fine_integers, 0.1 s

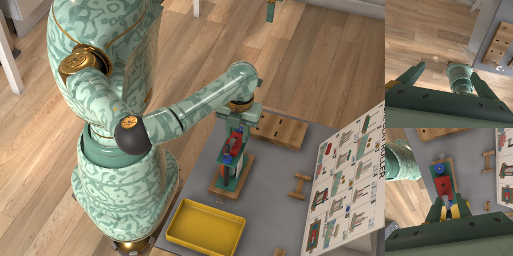R 530 -204 205, 0 -1 -100, 100 1 0, 34. L 489 296 270, 0 0 -100, 0 -100 0, 110. Base. Camera 769 -1088 1280, -25 61 -75, 93 37 -2
53010,-20400,20451,22091,22233,-155,3396,48934,29627,26968,31378,4,27,11000,0,0,0

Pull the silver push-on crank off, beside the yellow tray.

52783,-20454,20121,22142,22186,-160,3396,48942,29623,26962,31377,3,25,11000,1,4,0
